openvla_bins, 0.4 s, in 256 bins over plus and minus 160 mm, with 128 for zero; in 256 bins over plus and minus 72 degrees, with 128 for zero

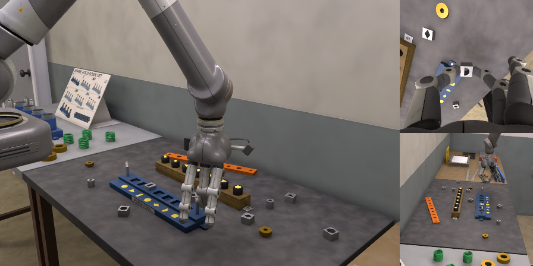R 26 161 922, 1 96 27, -34 26 -90, 22, tips 0 -24 175, 30 99 175, 0 21 178, -30 99 175. Camera 1382, 0 -96 -29

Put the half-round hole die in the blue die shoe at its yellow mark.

88 109 189 128 77 114 12 128 128 128 128 128 128 128 128 128 128 128 128
